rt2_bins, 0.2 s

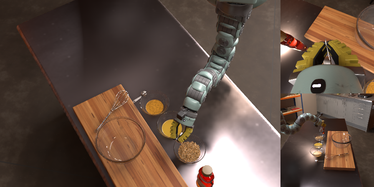R 671 -143 193, 73 -26 -63, -26 -96 10, 0. Camera 1414 -54 1635, -53 -16 -83, -20 98 -6

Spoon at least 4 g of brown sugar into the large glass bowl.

0 130 134 122 156 117 121 254
